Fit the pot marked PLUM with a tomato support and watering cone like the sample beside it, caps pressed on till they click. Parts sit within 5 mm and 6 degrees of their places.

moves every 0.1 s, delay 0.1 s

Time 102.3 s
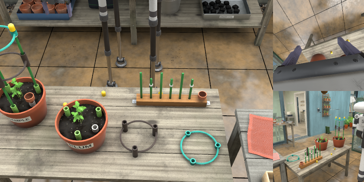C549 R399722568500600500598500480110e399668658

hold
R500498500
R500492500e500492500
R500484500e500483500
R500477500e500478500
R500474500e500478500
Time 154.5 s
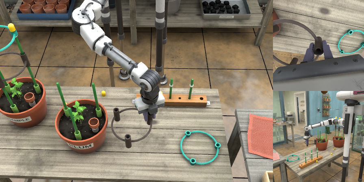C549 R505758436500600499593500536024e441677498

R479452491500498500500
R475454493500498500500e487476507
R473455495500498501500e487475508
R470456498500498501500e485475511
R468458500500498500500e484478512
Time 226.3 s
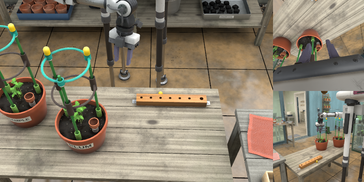C549 R483720476489596476591500459044e408664527

R527543520501493500500e508520485
R526543520501493500500
R526543520500493499500
R526543520500493499500
R526543520500493500500e516525483
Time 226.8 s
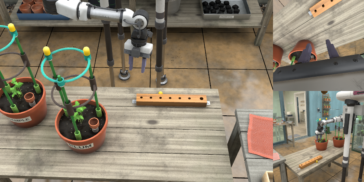C549 R497743487493597475596499471044e414677519

R526543520500493500500e521524482
R526543520500493500500e522526483
R526543520500493500500e523528484
R526543520500493500500e524530486
R526543520500492500500e526530488
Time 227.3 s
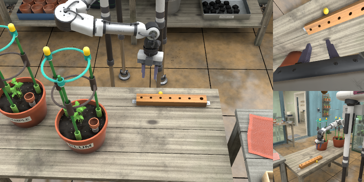C549 R511766498496597474599499484044e426691510

R525543519500493500500e526530490
R523542517500494499500e525528493
R519540512500495499500
R511532505500496500500
R504522500
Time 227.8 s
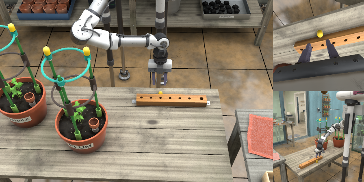C549 R523788506500597474600499495044e438705506

R500511499
R500503499
hold
hold
R500506498
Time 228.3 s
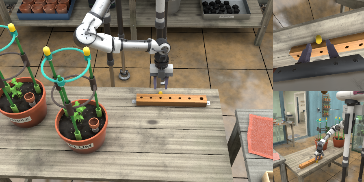C549 R523792506500597474600499496044e439707507

R500513496
R500519495e504506501
R500521494e505506501
R500518495e504506501
R500513497e502505501
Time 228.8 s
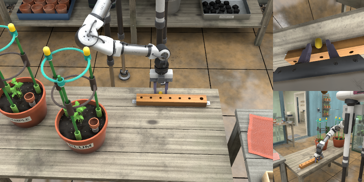C549 R523801503500597474600499496044e441710507

R499507499
hold
hold
R500500500500500500466
hold
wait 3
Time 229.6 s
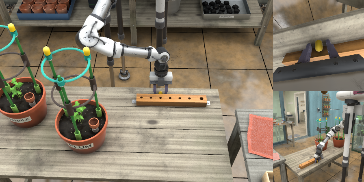C549 R523803503500597474600499496037e441710508

hold
hold
hold
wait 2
R500489499
R500478499
